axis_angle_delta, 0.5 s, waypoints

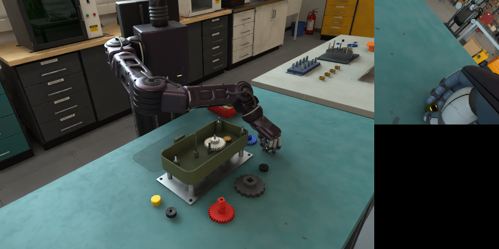R 478 186 13, 0 0 -100, 81 59 0, 8, tips 13 29 105, 20 49 105, 5 48 105, -9 33 55, -18 33 50. Camera 1030 -274 518, -81 29 -51, 37 93 -6

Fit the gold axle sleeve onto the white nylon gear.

position: -0.2 -0.8 6.2; rotation: -0.02 0.05 1.00 0.9; gripper: 0.0; thumb: 0.1 1.0 -0.3; index: -0.1 -0.6 -0.2; middle: 0.0 -0.5 -0.2; ring: 0.0 0.0 -0.4; little: 0.1 0.0 -0.3
